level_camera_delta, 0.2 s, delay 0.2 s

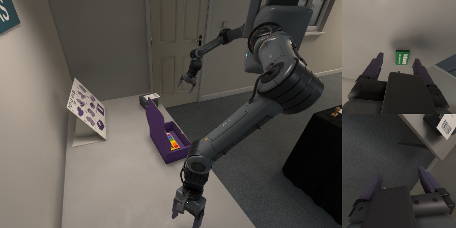R 117 618 1310, -32 94 12, -88 -34 32, 94. L 60 673 332, -14 96 -26, 75 -7 -66, 77. Base. Camera 760, 1 55 84, 100 -2 0

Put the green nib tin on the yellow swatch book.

R500500500 L480510446502487506500 B500500500
